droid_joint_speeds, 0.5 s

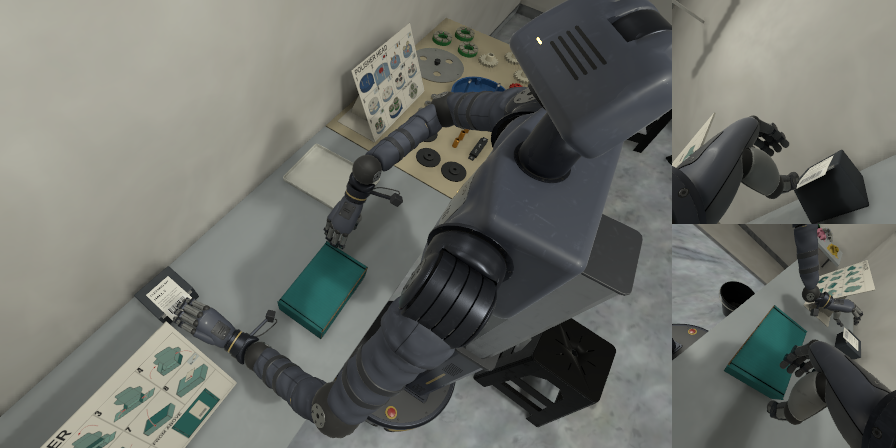R joints 44 33 -82 114 54 -60 -12, 335 -12 179, 0 -14 -99, 2 99 -14, 52, tips 15 13 125, 21 80 125, 4 80 125, -12 81 122, -27 83 109. L joints 6 32 -34 55 56 54 -11, 563 389 127, 90 9 -43, -42 -4 -90, 40, tips 15 -19 124, 21 -74 125, 4 -75 125, -12 -75 122, -28 -77 109. Torso joints 911. Base. Camera 125 469 1077, 24 -47 -85, -83 -55 6

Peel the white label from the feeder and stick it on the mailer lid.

[0.01, 0.00, 0.00, 0.01, 0.01, -0.01, 0.00, 0.45, 0.000, 0.000, 0.000, 0.000, 0.000, 0.000, 0.000, 0.000, 0.000, 0.000, 0.000, 0.000, 0.000, 0.000, 0.000, 0.00, 0.02, -0.02, 0.03, 0.04, -0.01, -0.02, 0.58, 0.000, 0.000, 0.000, 0.000, 0.000, 0.000, 0.000, 0.000, 0.000, 0.000, 0.000, 0.000, 0.000, 0.000, 0.000, -0.044, 0.000, 0.000, 0.000]
